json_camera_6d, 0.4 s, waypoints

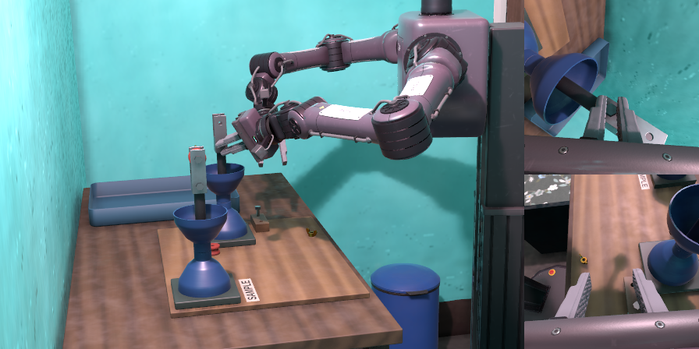R 26 -35 2066, 13 86 -50, -99 7 -13, 48. L -88 -63 1927, -77 26 58, -52 -79 -33, 12. Base. Camera 683, -3 -97 -26
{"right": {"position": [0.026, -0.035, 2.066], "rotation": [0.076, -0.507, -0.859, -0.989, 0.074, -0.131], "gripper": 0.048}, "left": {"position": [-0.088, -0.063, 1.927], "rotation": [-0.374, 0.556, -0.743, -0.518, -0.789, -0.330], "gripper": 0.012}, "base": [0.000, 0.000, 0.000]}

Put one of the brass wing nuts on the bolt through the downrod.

{"right": {"position": [0.113, 0.088, 2.037], "rotation": [0.074, -0.458, -0.886, -0.990, 0.074, -0.121], "gripper": 0.048}, "left": {"position": [-0.088, -0.064, 1.928], "rotation": [-0.378, 0.557, -0.740, -0.519, -0.789, -0.329], "gripper": 0.000}, "base": [0.000, 0.000, 0.000]}
